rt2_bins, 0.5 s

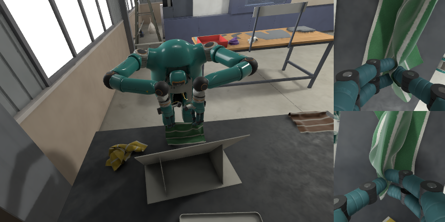R 470 -77 107, 0 10 -100, 95 30 3, 0, tips 0 -12 143, 12 2 145, -12 3 145. L 467 64 106, 4 -8 -100, -95 -30 -2, 0, tips 0 12 144, 12 -1 145, -12 -1 144. Base. Camera 1139 -67 720, -79 -2 -61, 4 100 -9

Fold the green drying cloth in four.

0 102 128 102 128 128 128 255 128 128 128 128 128 128 128 128 128 101 129 102 128 128 128 255 128 128 128 128 128 128 128 128 128 128 128 128
